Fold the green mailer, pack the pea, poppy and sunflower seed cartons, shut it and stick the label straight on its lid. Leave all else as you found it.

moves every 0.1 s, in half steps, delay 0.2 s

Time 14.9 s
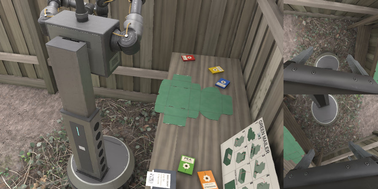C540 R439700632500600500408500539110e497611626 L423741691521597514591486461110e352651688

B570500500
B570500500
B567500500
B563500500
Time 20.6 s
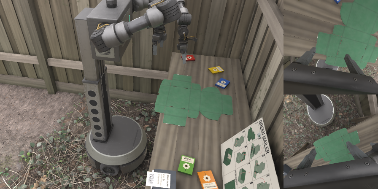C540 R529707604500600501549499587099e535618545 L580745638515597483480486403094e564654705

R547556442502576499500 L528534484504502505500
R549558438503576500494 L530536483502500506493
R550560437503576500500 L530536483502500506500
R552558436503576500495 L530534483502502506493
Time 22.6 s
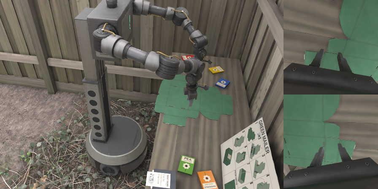C540 R578766543503600508500508400045e532671505 L602777625500600490478491403045e567676671

R506574495499510498500 L498530501
R500576500 L499530498
R500560503500500500500 L500530500
R501542502 L500530500
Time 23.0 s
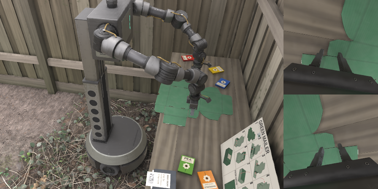C540 R583779538504600509478509403045e532681509 L602783625500600490478491403045e566680669

R502520499 L500520500
hold
hold
R502502516 L495504484
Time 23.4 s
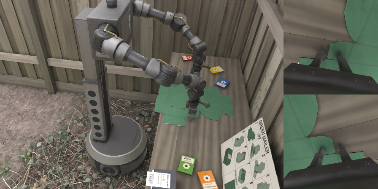C540 R583788538504600509478509403045e532686513 L602788625500600490478491403045e565684666

R503502530 L491502472500500503500
R505500536503500500497 L490502463
R505500526 L492502473
R504494519503500500497 L494496482
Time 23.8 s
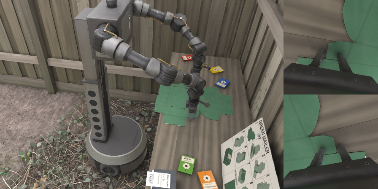C540 R583788541504600508478508403046e533687515 L602788622500600491478491403045e564684663

R504486522 L494488482496502501497
R504474522 L496476481
R505466524 L494466479
R506460528 L492460473
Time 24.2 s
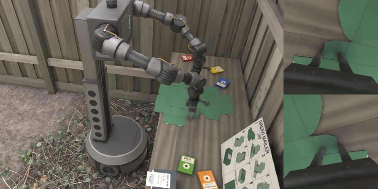C540 R583788542503600506477507403046e533686516 L601788621500600493478493403048e564684662

R507460532 L492460469
R508462537 L490464463
R508468541 L489468458
R510474547e511480514 L488476454
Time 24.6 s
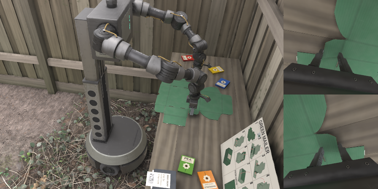C540 R584780543503600506477507403046e534682515 L601780620500600493478493403047e566679663

R511480552 L488480447
R512490556 L485490444494500502500
R513500558 L487502442
R513512558512500499500 L485512444490500503500
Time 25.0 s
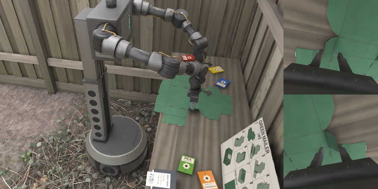C540 R585773550504600506477507403045e536677517 L600773613500600493478493403046e566675660

R512522556518500497500 L486522445484500505500e496516488
R510532547525500496500 L487532450476500508500
R510540543529498496500 L489542456470500510500
R507548532531500494500 L491550464467500510500
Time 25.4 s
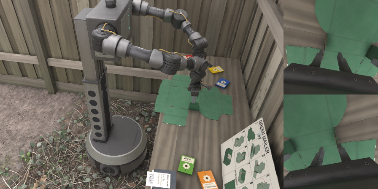C540 R587770560505599511478512403043e538676523 L597770603501599488478489403044e565674655

R506554525531500494500 L495554476470500510500
R510532530531500492500 L497532470468500507500
R504524522527500492500 L493524478472500506500
R498522514521500494500 L492522486480500503500
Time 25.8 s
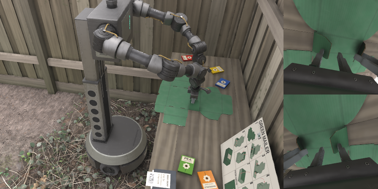C540 R590778569509594532479533408044e534686518 L596778594493594467479467408044e564683660

R500522510515500496500 L497520492487500502500
R502520506509500498500 L499520496491500502500
R502514503 L500514497
R501506502 L500508500
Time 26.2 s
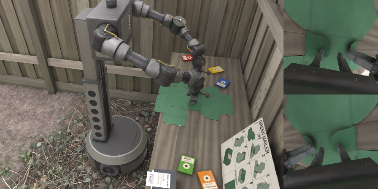C540 R590782571512589543480545413044e532691517 L594782592492589456480455413044e563688662

hold
hold
R498466491479500506500 L502468509522500496500
R493430478459500508500 L504430522541500492500
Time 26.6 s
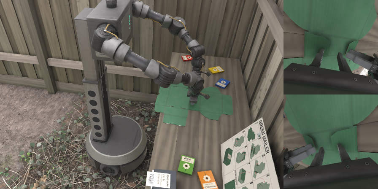C540 R590783571512589545480546413044e532692517 L594783592492589454480454414044e563689663

R482410459454500509500 L501410544547500490500
R458426441462500509500 L490426570538500491500
R437450420472500509500 L477452600528500494500
R417476410480498507500 L466476618520500497500
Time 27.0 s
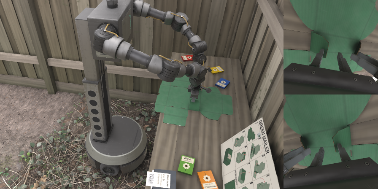C540 R589773568508596526479527406044e536681518 L595773596495596473478473406044e565678659

R400496413488500507500 L448496621516500501500
R391504434491500504500 L430504607510500500500e501486602
R378514464 L405512584506500501500
R368522491497498502500e458516444 L384520565
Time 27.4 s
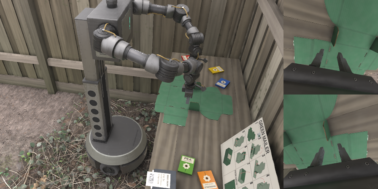C540 R574767552504599512478512403044e531675504 L588767617498599488478488403044e568670675

R363528510 L373528550
R371530514 L378530544
R387540512 L393540538
R414548509 L418548527
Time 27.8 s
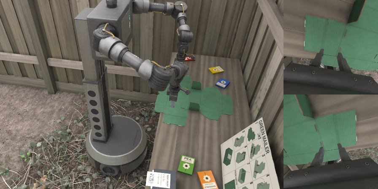C540 R549770548503600509478509403044e522678492 L568770630499600490478490403044e567672691

R450562507 L452564516e488548504
R478572504 L480572507
R496560501 L498560501
R500538500 L500538500
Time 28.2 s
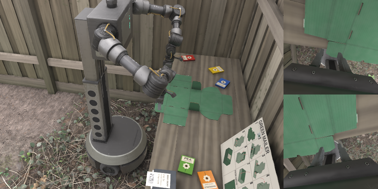C540 R531781550502600509478509403044e516689490 L550781636498600490478490403044e564683695

R500516500 L500516500
R500506500
hold
hold
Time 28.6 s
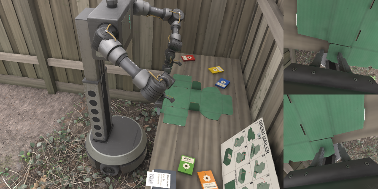C540 R530788550502600509478509403044e515693490 L550788637498600490478490403044e563687695

R505500516 L496502485
R508500531 L492502473
R508500534 L492502466
R505498524 L495502474
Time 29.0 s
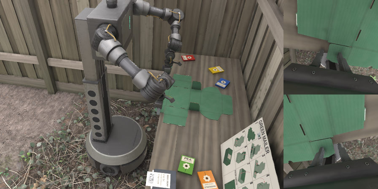C540 R531788551502600509478509403044e516693491 L550788636498600491478491403045e563687694

R506492518 L496496481
R506484518 L496488481
R504474519e511482502 L497476480
R504466522506500498507 L498466477
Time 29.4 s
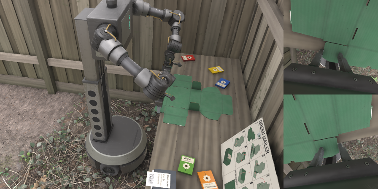C540 R531788554502600507478507403047e518694495 L549788634498600493478493403047e563687690

R506462525 L495460474494500502507
R507462530 L493460468
R508464534 L492462463
R510468540 L490468457
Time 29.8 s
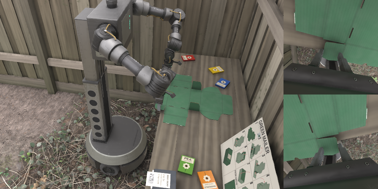C540 R532783555502600506478506403047e521689495 L549783633499600494478493403047e565684689

R510474547 L490472453
R508480541 L490478457
R508480541 L490480457e506484458
R510486543 L489486456
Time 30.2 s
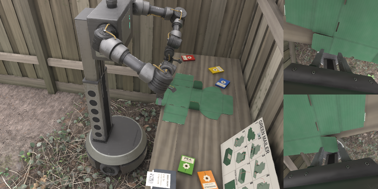C540 R533776562502600509478509403044e525686499 L548776626498600491478491403044e566680684

R510494547506500498500 L489494456494500499500
R510502547510500497500 L490502453487500502500
R511510544519500496500 L489510456479500506500
R510514543526500495500 L490514457472500506500
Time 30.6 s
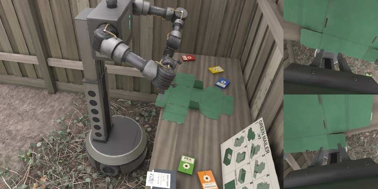C540 R535773571503599511478512403044e529687506 L545773616498599489478489403044e567680676

R509520538531500494500 L491520462470500507500
R506524535531500492500 L491524464470500507500
R506528528530500493500 L494528472472500506500
R503530520527500492500 L494530479474500505500
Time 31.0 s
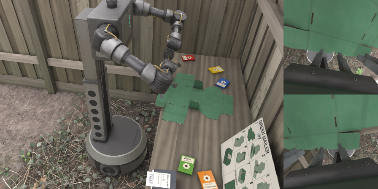C540 R537776579505597526479526406044e525692503 L544776609494596474479473406044e565685681

R504526512521500494500 L498526487480500503500
R500522507515500496500 L497522492485500504500
R501514504 L499514496
R500512503 L498512497
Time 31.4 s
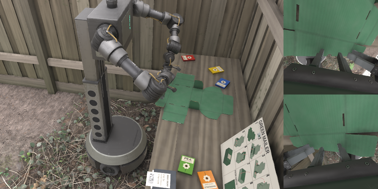C540 R538782583510590543480544412044e515701496 L543782604490590457480456412044e560695691

L499506498499500498500
hold
R500500500
hold
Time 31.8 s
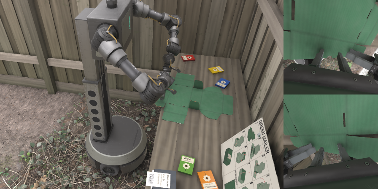C540 R538784584510589545481546413044e514702496 L542784604490589455480454413044e559697691

hold
R498478474500502500500e498474477 L518476531
R498458447497502500500e491454454 L536456565504502499500
R497452422493504500500 L551456594506504498500
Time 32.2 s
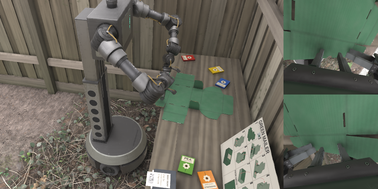C540 R538783582510589545480546413044e514701495 L543783605490589455480454414044e560696693

R492466416488506504500 L549476606510506497500
R491478412486508505500 L551488612512506499500e493452570
R493486420488508504500 L550492607512508499500e491454562
R493506440491506502500 L546504591509506498500e489470548
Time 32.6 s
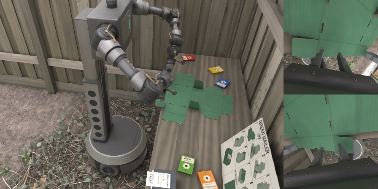C540 R537776569511591540477541412044e511694487 L552777622490591460477458412044e560687704

R495526466494502502500 L530522567506504498500e488492531
R497540482 L516540541504502499500
R498540491 L508548521
R499528496 L503536508
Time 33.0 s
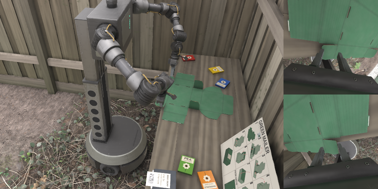C540 R536778558510593534474536410044e507690481 L560779638490593465473463411044e558681715

R499512498 L501514502
hold
hold
hold
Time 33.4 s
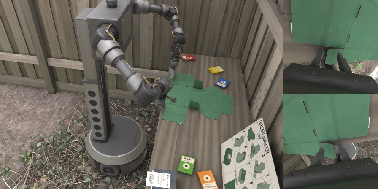C540 R536782557510593534474535410044e506693481 L560784640489593466473464411044e557685714

R504504512 L498504491
R508508521 L497508482
R508506524 L494504479
R506498518 L497496482
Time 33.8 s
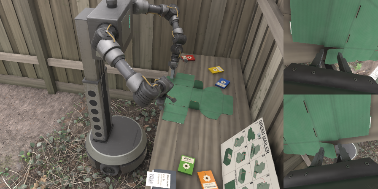C540 R536783559510593534474536410044e507694483 L560785639490593466473464411044e557686713

R505490516 L496486485
R503482518 L494476482
R504476519 L493468480
R506472521 L493466478
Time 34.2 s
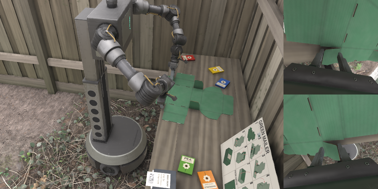C540 R537782562510594534474535410044e509694485 L559784636490593466473464410045e558685712

R508470524 L492466473
R508470527 L492464469
R510470530 L489466466
R510474533 L489472466
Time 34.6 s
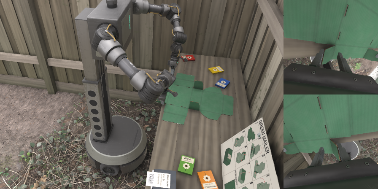C540 R539777566510594534474535410044e512692487 L558777632490593466473464411045e559683710

R510484537 L488484464
R510492540498500501500 L488494461502500499500
R513500540 L487502460
R514502542 L488504457e511506454
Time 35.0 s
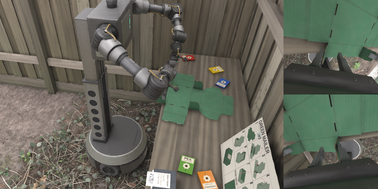C540 R540773573510594534474535410044e517691491 L556772625490593466473464411045e562680705

R511510542 L489510458e509506456
R510514540 L488514461
R510522537503500498500 L487522462496500501500
R511526534508500497500 L488528467492500503500
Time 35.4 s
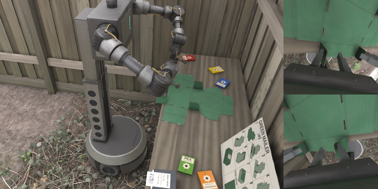C540 R543774581509594533473535410044e523692499 L554774617490594466473465410045e564682697

R508530527512500496500e488528504 L492530473488500504500
R506530521514500495500 L493530478486500505500
R504528512514500495500 L495528486487500502500
R502524509510500497500 L497522492490500503500
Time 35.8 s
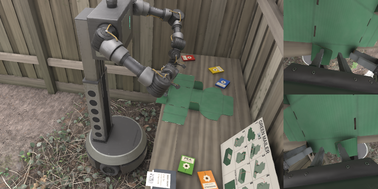C540 R545779587511592538474540412044e523697503 L552779610488591461474460412044e563687693

R501516504506500498500 L499516496
R500512503 L500512497
L500508500
L500504500
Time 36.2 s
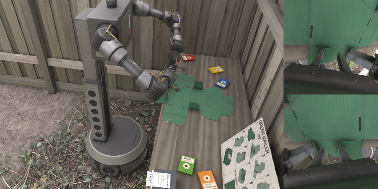C540 R545783589513589544475545414044e519701502 L551783609487589456474454415044e561692694

hold
hold
R496470485483500508500 L501466502519500496500
R494436465464500512500 L505430506537500490500
R498414444457500512500 L521412522544500485500
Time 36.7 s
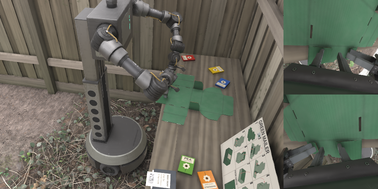C540 R545782588512591540475542413044e521700503 L551782609487591460474458413045e562691692

R499426426461500512500 L535426546538500487500
R507448402470500507500 L558448574528500491500
R514474382479500506507e490446450 L577474592521500494507e505446536
R520496367484500505500 L591496602515498496500e500462553
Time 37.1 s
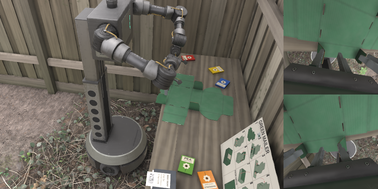C540 R545768577506598519473520406044e529686507 L556768615495598481472481406044e567677683

R527508362488500504525 L594508602512500496525
R525522366491500504500 L592524596510500497500
R522534373492500503515 L587536592509500498514
R520548393494500502500 L574548579506500498500
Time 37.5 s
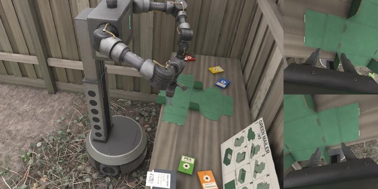C540 R549768552503600509472510404070e525678496 L573768634497600491472490405070e567669692

R516558418496500501500 L557556560503500498500
R511568454 L532568533
R504572482 L514574515502500499500
R500560497499500498500 L501560502
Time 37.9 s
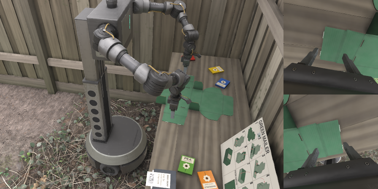C540 R553778532501600506472506404080e518680487 L586778648498600494472494404079e565673697

R500540500 L500538500
R498518501 L500518500
hold
R498502501
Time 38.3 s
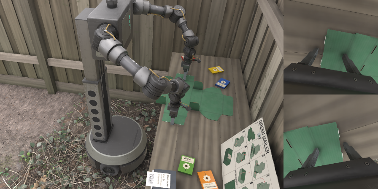C540 R553788531501600505472505404080e517687489 L587788649498600495472495404079e564680695

hold
hold
R504500512 L492502483
R508500524 L486500468
R510498530 L484500459
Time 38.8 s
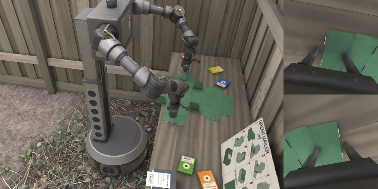C540 R553788531502600505472505404080e517688489 L587788649499600495472495404079e564681694

R507498522 L491498472
R505490516 L494492479
R506482518 L494482482496500501500
R507470520e506480498 L494470479
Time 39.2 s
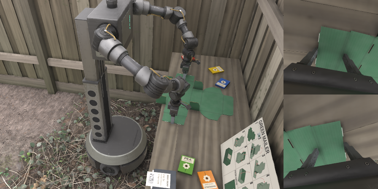C540 R554788534501600503472504404082e519688492 L586788645499600497472497404082e565681691

R507462522e510474500 L494462475
R508456527 L493458470
R508460531 L490460467
R511464534 L491464464e507474492
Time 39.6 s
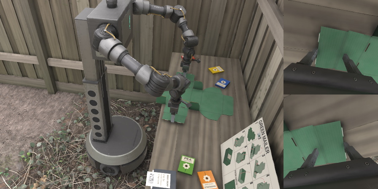C540 R554784535501600502472503404083e520685492 L585784645499600498472498404082e565679691

R512468536 L488468461
R512472539 L489474458
R512480539 L489480458
R512484539 L488486461
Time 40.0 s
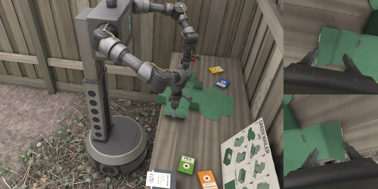C540 R555776538501600502472502404082e523680493 L584776641500600498472498404082e567673690

R510490533 L489490466
R507496522 L492496476
R504498509 L497500490
R497498490 L503500510
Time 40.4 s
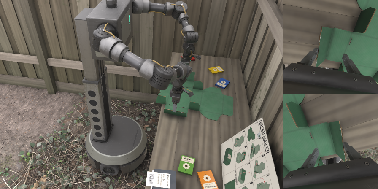C540 R557771545501600503472503404081e526678497 L582771635500600497472497404080e568670686

R492498469 L509500528
R487512452 L515510546
R484528445 L515526554
R484550449 L513548550
